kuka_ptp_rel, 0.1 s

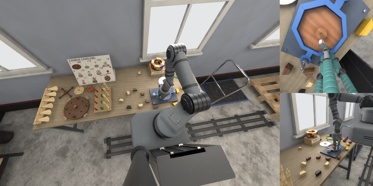R joints 62 -67 69 132 6 -24 25, 364 -119 48, 0 0 -100, -25 -97 0, 23. Torso joints 906. Base. Camera 3 159 941, 46 -7 -89, -16 -99 0

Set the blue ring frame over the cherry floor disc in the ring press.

GRIP(34.4)
